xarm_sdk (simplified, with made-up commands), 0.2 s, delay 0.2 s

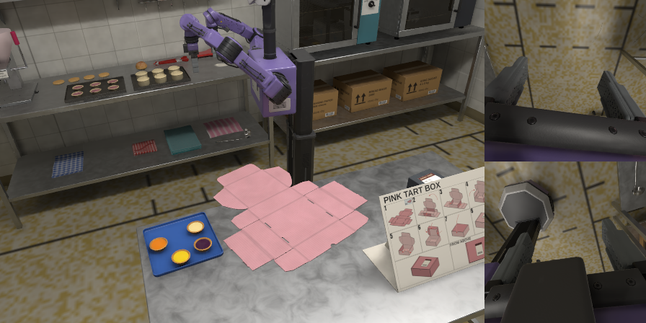R 287 -431 1171, 1 0 -100, 0 -100 0, 94. L 417 -55 1224, 0 0 -100, 0 100 0, 94. Base. Camera 450 1840 1838, -10 -84 -54, -98 16 -7
right.set_servo_cartesian([287.1, -430.5, 1170.9, -180.0, -0.3, 0.0])
right.set_gripper_position(850)
left.set_servo_cartesian([416.5, -55.1, 1223.6, 179.9, 0.2, -180.0])
left.set_gripper_position(850)
base.move(0.0, 0.0, 0.0)

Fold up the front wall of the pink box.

right.set_servo_cartesian([291.7, -429.6, 1170.1, -180.0, -0.1, 0.0])
left.set_servo_cartesian([420.5, -54.1, 1222.3, 180.0, 0.0, -179.9])
base.move(45.2, 2.4, 6.6)
